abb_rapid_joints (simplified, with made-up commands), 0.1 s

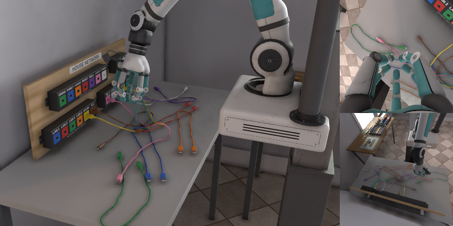R joints 1 14 125 31 41 79, 501 79 219, 9 33 -94, -22 -91 -34, 30, tips 0 -23 147, 22 -7 147, 14 19 147, -13 19 147, -22 -7 146. Torso joints 731. Base. Camera -9 1155 707, 29 -86 -41, -94 -33 3
MoveAbsJ [0.8,13.5,124.9,30.9,40.8,79.1], v10, fine, tool0;
g_MoveTo 29.9;
Set_thumb [0.0,-22.7,146.9];
Set_index [21.8,-7.1,146.6];
Set_middle [13.6,18.6,146.5];
Set_ring [-13.4,18.7,146.6];
Set_little [-21.7,-7.4,146.4];
Set_torso [730.7];
Set_base [0.0,0.0,0.0];

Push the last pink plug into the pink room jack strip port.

MoveAbsJ [-9.0,14.1,123.7,25.8,41.6,81.5], v400, fine, tool0;
g_MoveTo 30.1;
Set_index [22.4,-7.2,146.4];
Set_middle [13.9,18.9,146.6];
Set_ring [-14.1,19.0,146.6];
Set_little [-22.4,-7.3,146.5];
Set_base [0.1,0.1,0.0];
